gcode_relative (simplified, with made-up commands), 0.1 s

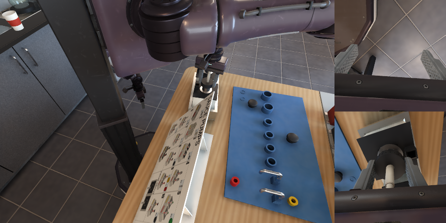R 300 -62 962, 0 0 -100, -68 73 0, 49. L 60 330 544, 0 0 -100, 0 100 0, 110. Base. Camera -48 -532 1478, 20 59 -78, 93 -36 -3

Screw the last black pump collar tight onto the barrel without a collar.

T1 G91 G1 X0.0 Y0.0 Z0.0 A0.0 B0.0 C0.0 S59.8
